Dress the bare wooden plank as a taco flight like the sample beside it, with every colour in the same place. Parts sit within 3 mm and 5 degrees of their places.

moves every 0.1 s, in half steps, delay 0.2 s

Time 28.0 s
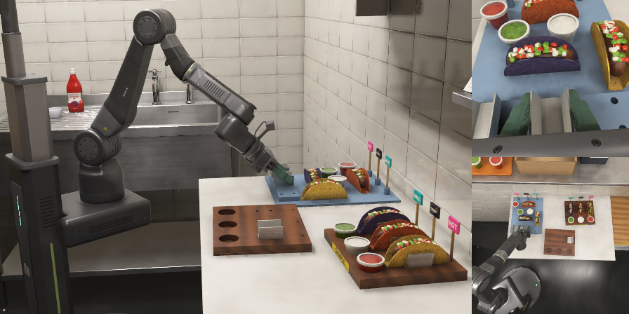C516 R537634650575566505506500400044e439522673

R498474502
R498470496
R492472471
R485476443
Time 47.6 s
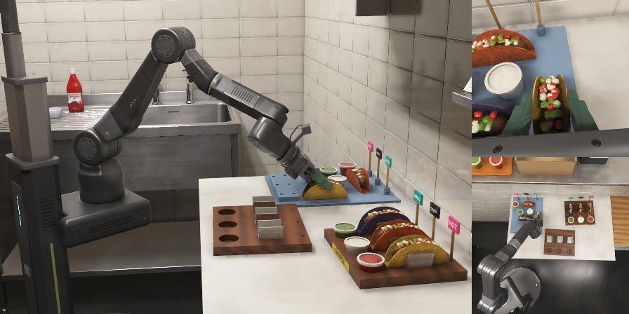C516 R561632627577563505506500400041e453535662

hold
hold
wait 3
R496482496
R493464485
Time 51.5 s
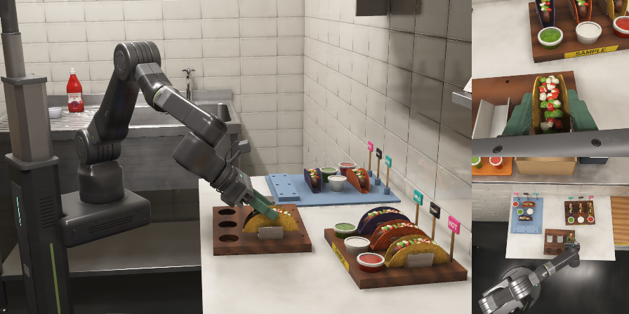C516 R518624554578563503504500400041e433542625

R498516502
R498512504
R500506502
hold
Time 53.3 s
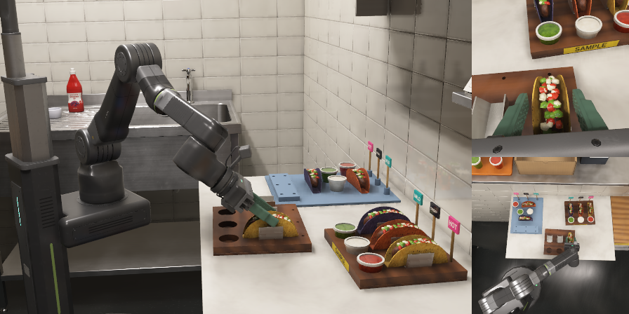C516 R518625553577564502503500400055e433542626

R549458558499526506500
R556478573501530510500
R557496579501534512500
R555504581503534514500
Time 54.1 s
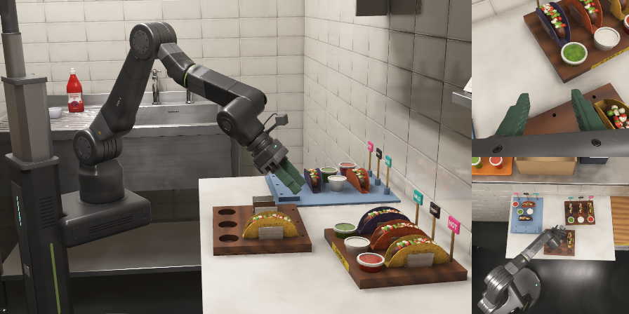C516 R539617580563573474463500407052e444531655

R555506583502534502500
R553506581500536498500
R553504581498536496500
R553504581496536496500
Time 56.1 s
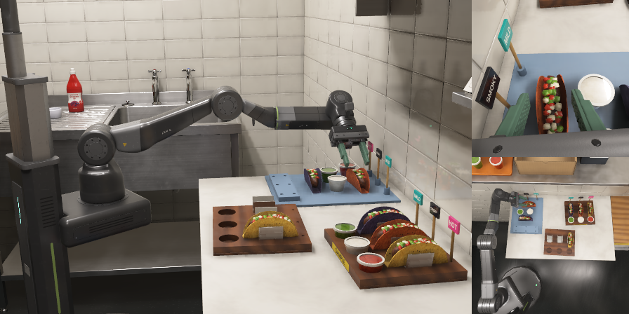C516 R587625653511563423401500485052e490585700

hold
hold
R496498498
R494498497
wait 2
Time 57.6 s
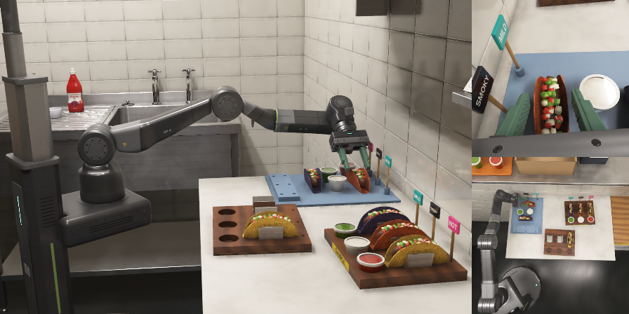C516 R587630649512562423401500485052e490586698

hold
R496498500500500500497
hold
R496498500500500500497
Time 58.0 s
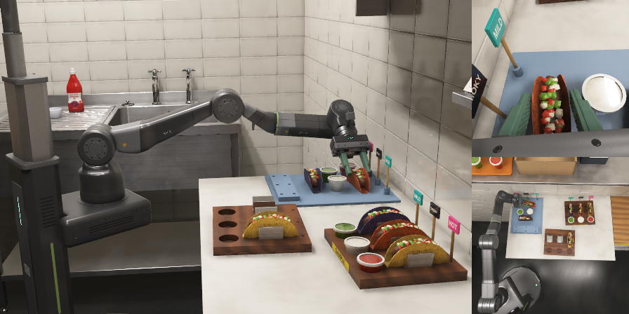C516 R588632648512562423401500485045e490586698

hold
R496498500500500500497
hold
hold
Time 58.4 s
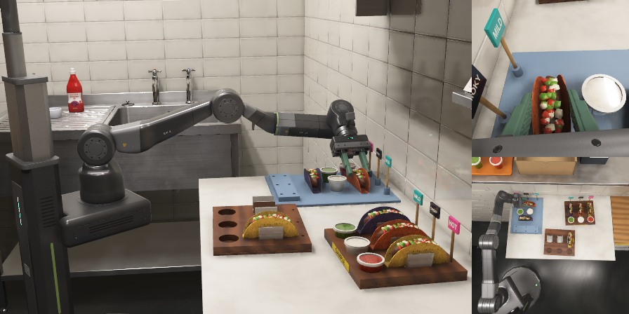C516 R588632648512562423401500485042e490586698

R496482496
R493466487500498500500
R484448471502490498500
R474440456502482500500
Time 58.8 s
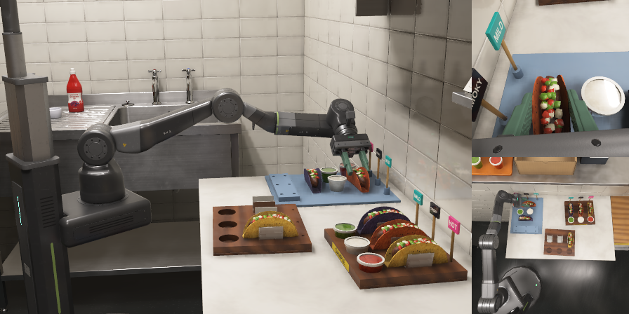C516 R587629647512562423401500485041e490584697

R459446444504474500500
R451464442508466503500
R443474439510464503500
R441484439510466505500
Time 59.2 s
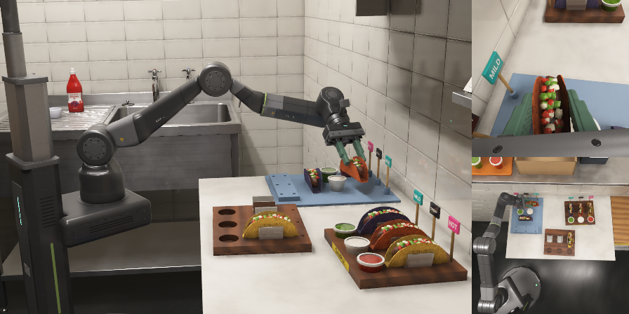C516 R580618635526565428406500466041e477557689

R441490441510466505500
R441492441510464505500
R437492440508464505500
R437492438505466506500
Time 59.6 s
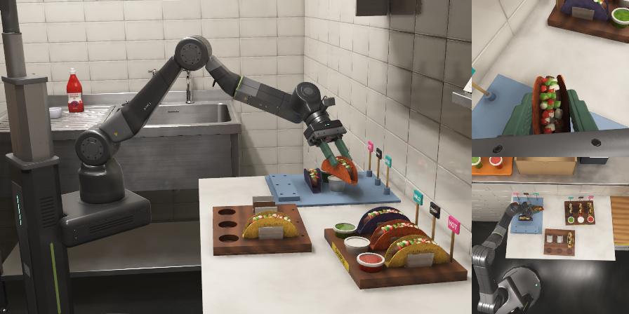C516 R568616622541571443419500442041e463539679

R437492438505466506500
R437492438504464504500
R435490438502464502500
R435490438500464502500
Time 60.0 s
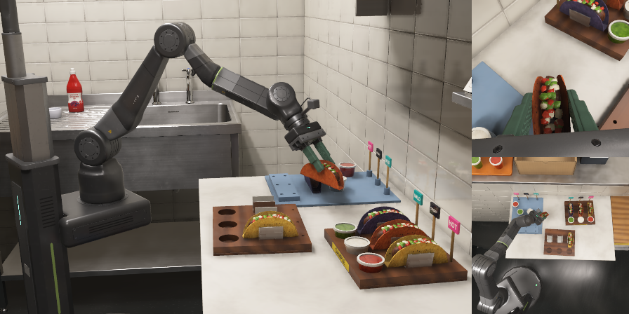C516 R554615608552574458437500422041e451530670

R437490438498464500500
R439492441498464496500
R439492443497464492500
R440492445497464490500
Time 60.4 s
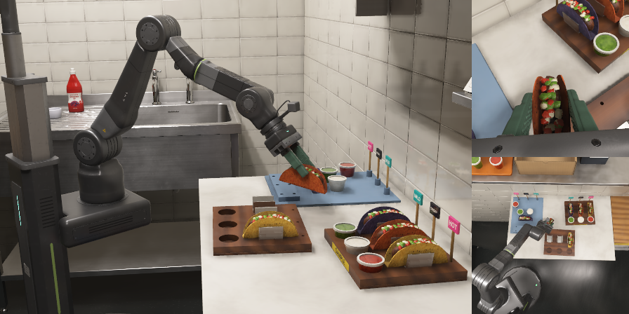C516 R540613594562573473460500408041e440526662

R442496447497464490500
R444504449497466488500
R446516453497466488500
R447524459499468488500
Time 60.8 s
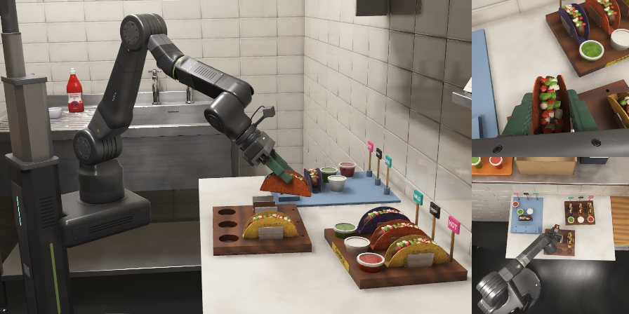C516 R528613582573567489485501401041e432526650

R456534472499478492500
R469540485498488498500
R482536496500494500500
R490524501
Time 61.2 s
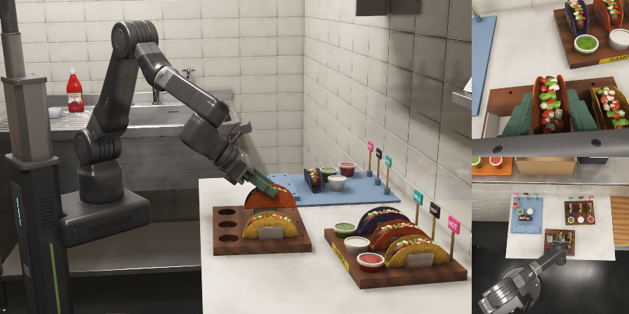C516 R518620575578563502502500400041e430530639

R494512503
hold
hold
hold
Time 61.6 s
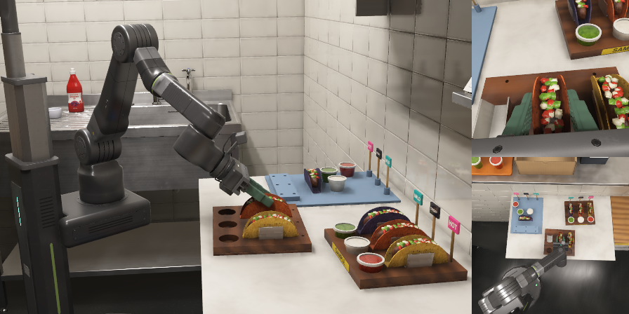C516 R517624575578562503503500400041e430531637

hold
hold
R504498504
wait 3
R500506502
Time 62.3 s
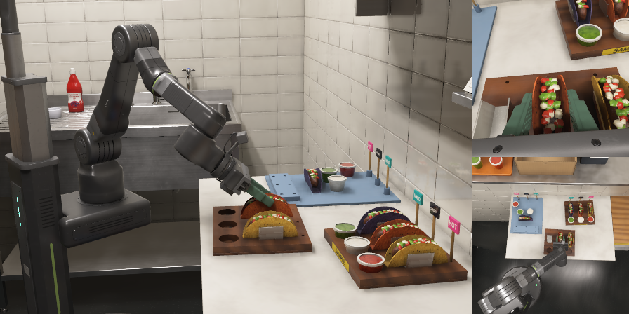C516 R517624575578562503503500400041e430531638

R500514502498500500500
R498516502
R498512502
hold
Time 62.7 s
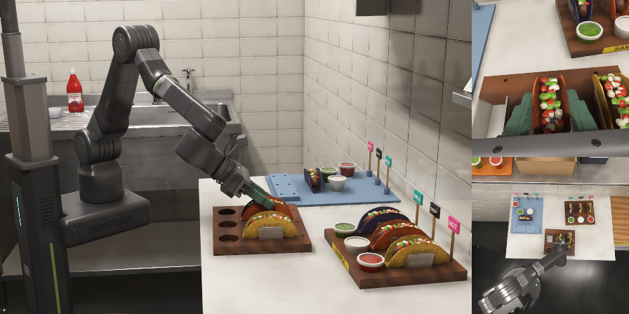C516 R518627575578562502503500400041e431532637

R500502502
hold
hold
R500500502500500500514
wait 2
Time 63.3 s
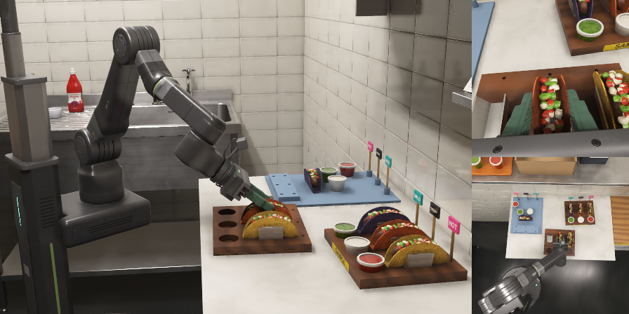C516 R517628575578562502503500400041e431533636

hold
hold
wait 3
R500482500
R504466500
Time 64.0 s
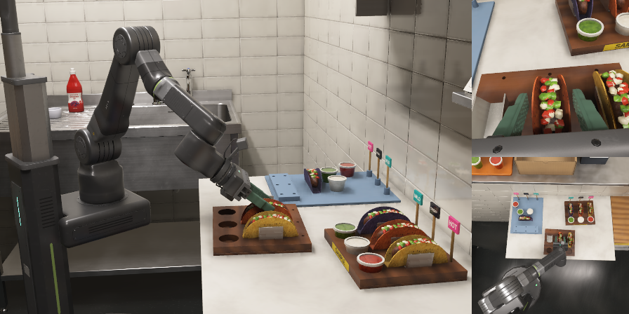C516 R517628575578562502503500400055e431533636

R511454513500508502500
R520450528501516506500
R523462542503524512500
R524482550503530516500
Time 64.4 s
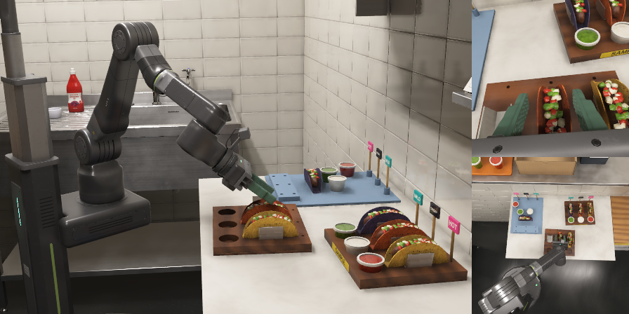C516 R520619577577564498497500400055e430528643

R525492554502530518500
R523498554504530518500
R521504556506532519500
R521506558506532519500
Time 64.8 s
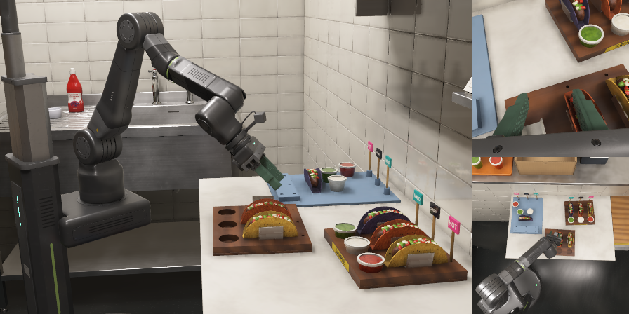C516 R525617588565574484475501403055e433523656

R523506558507532515500
R525506560505534510500
R525506562505536508500
R527506564504536504500
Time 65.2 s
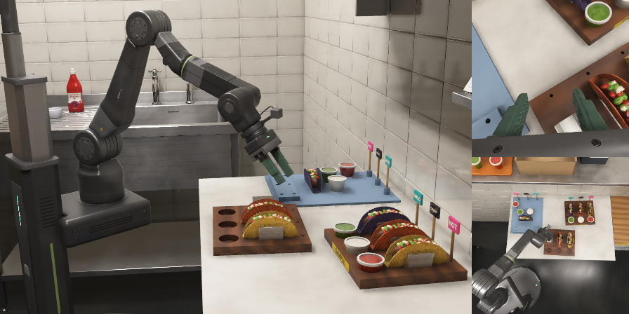C516 R531618601551582474452502412055e437523666

R527506564502536500500
R527504564500536498500
R527502564496536498500
R527504563494536496500
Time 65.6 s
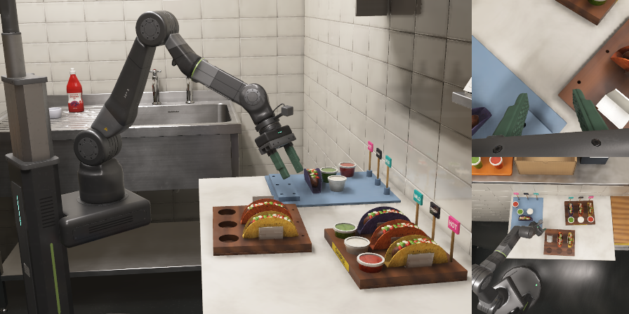C516 R537620615541583462430502428055e443524674

R527504563495536494500
R525504562493534493500
R523502560490534495500
R523502560490534495500
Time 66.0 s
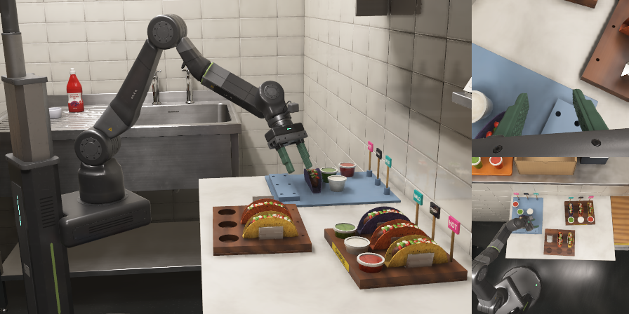C516 R543621629532580448414501449055e449527682

R525502560490534495500
R523504560490534497500
R521506560490532497500
R519508556492530499500
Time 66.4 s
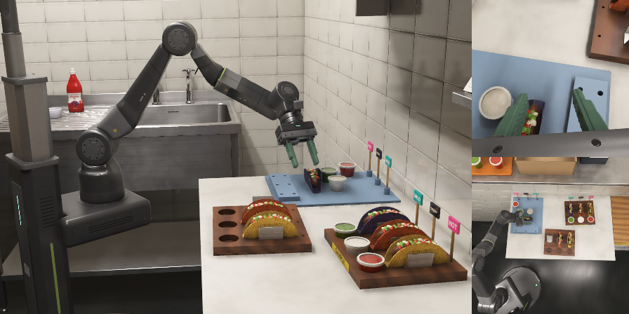C516 R549622642518574436404501473055e459534691

R516508548496526500500
R513510539498520500500
R508508527498512500500
R505510516
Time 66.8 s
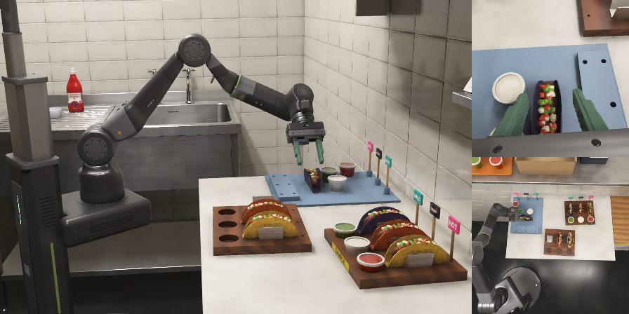C516 R553624653505572430400500493055e467543698

R501506508
hold
hold
hold
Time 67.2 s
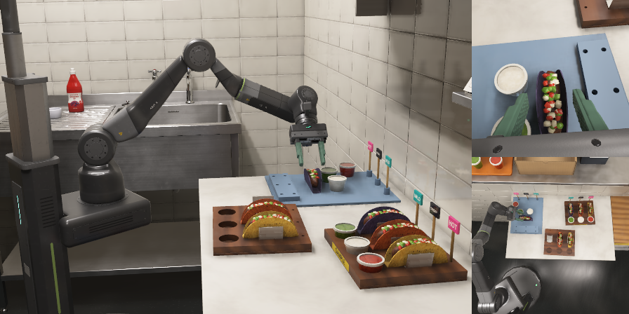C516 R554626656504571430400500494055e469546699

hold
R496498500
R494498497
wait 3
R498506496
